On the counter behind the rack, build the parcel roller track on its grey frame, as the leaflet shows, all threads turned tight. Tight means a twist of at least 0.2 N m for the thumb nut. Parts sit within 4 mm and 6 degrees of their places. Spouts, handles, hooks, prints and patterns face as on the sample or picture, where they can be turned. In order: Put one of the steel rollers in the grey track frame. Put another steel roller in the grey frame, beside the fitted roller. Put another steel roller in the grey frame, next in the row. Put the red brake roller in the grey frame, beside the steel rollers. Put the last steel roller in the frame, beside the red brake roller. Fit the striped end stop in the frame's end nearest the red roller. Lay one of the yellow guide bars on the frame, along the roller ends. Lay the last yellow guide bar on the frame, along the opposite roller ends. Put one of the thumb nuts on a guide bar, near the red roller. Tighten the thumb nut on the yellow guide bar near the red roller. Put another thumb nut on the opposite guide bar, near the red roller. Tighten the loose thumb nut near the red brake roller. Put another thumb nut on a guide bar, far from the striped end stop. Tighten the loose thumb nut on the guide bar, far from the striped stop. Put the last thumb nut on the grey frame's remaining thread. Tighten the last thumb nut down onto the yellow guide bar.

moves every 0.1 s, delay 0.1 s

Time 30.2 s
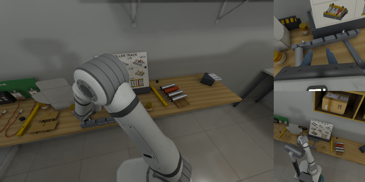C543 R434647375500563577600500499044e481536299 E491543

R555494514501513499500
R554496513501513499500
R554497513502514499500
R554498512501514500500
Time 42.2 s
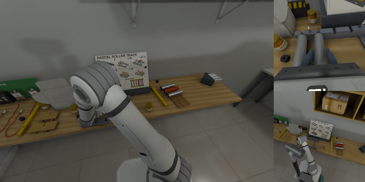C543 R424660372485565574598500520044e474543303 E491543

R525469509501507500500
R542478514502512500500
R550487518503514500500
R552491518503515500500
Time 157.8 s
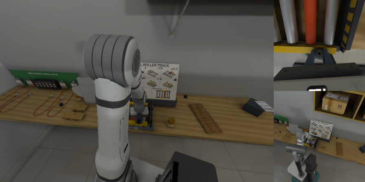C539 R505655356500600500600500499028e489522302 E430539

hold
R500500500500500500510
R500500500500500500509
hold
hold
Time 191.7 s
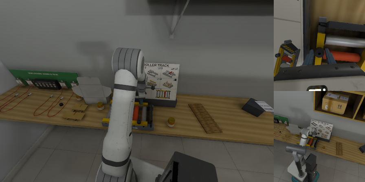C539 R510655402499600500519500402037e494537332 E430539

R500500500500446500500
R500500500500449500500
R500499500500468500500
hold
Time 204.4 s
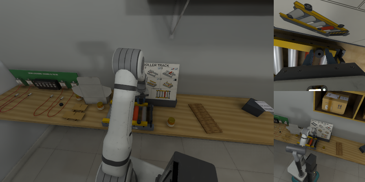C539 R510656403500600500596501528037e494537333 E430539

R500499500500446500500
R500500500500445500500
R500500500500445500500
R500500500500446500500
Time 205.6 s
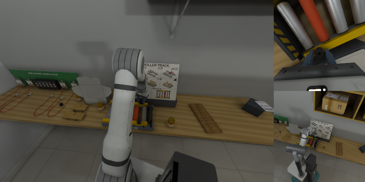C539 R510656403500600500408500539037e494537332 E430539

R500500500500446500500
R500500500500446499500
R500500500500445499500
R499500500500445500500
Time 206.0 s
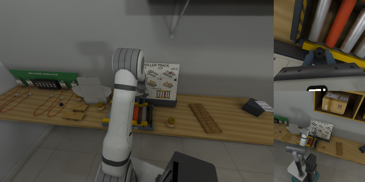C539 R510656403500600500409500459037e494537332 E430539

R500500500500446500500
R500500500500446500500
R500500500500446500500
R500500500500446500500
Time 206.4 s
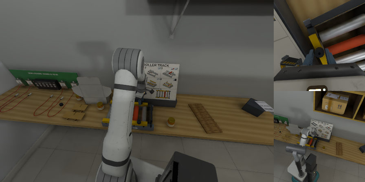C539 R510656403500600500459500409037e493537332 E430539

R500500500500446500500
R500499500500445500500
R500499500500445500500
R500500500500446500500
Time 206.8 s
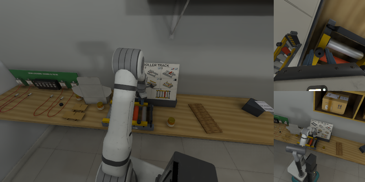C539 R510656403500600500548500412037e494537333 E430539

R500500500500450500500
R500500500500469500500
R500500500500489500500
hold
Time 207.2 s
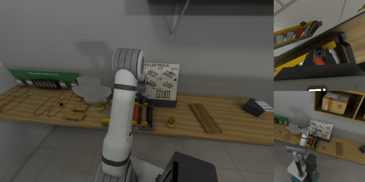C539 R510656403500600499588500453037e494537333 E430539

hold
R500500500500500500487
hold
hold
hold
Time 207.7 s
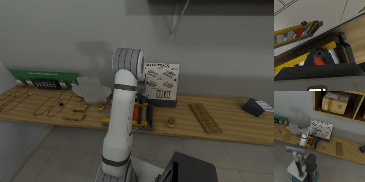C539 R510656403500600499589500454029e494537333 E430539

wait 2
R500499500500504500495
R500500500500523500500
R500500500500543500500
R500500500500552500500
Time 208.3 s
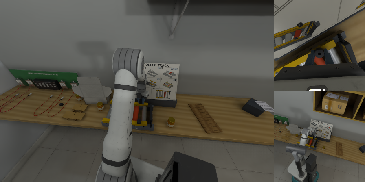C539 R510656403500600499585500448028e494537333 E430539

R500500500500554500500
R500500500500555500500
R500500500500555500500
R499500500500554500500
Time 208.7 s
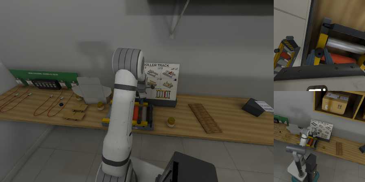C539 R510656403500600499514499401028e494537333 E430539

R499500500500554500500
R499500500500554500500
R500500501500555500500
R500500501500555500500
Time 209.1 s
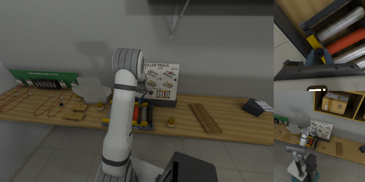C539 R510656402500600500445499416028e494537333 E430539

R500500501500554500500
R500500501500554500500
R500500501500554500500
R500500501500554500500
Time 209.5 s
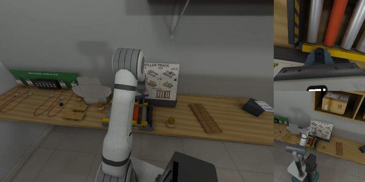C539 R510656402500600500400500494028e494537333 E430539

R500500501500555500500
R500500501500555500500
R500500501500554500500
R500500501500554500500
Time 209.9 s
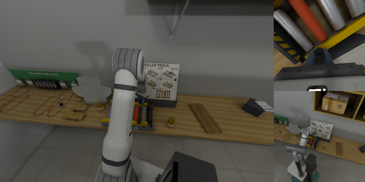C539 R510656402500600500428500569028e494537333 E430539

R500500501500555500500
R500500501500555500500
R500500500500554500500
R500500500500554500500
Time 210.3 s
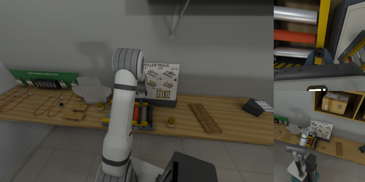C539 R510656403500600499501501600028e494537333 E430539

R500500500500554500500
R500500500500554500500
R500500500500555500500
R500500500500555500500
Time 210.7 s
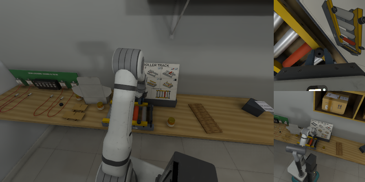C539 R510656403500600499574501568028e494537333 E430539

R500500500500551500500
R500500500500531500500
R500500500500511500500
hold
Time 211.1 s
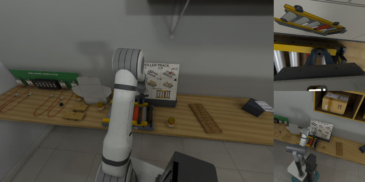C539 R510656403500600499600500506028e494537333 E430539

hold
R500500500500500500510
R500500500500500500509
hold
hold
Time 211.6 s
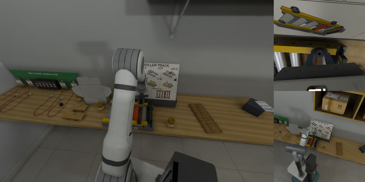C539 R510656403500600499600500504032e494537333 E430539

R500500500500496500500
R500500500500478500500
R500499500500459500500
R500499500500450500500
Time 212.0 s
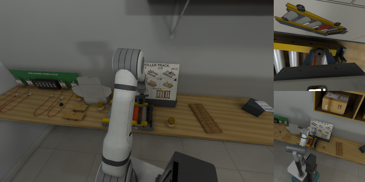C539 R510656403500600499598500518037e494537333 E430539

R500500500500448500500
R500500500500448500500
R500500500500448500500
R500499500500448500500
